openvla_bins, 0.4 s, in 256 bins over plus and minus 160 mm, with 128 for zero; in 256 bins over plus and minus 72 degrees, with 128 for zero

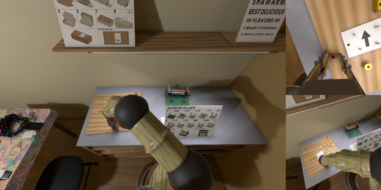R -225 280 921, -1 61 79, 16 -78 60, 36. Base. Camera 931, 0 -61 -79

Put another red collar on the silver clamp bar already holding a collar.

128 128 128 128 128 128 1 128 128 128
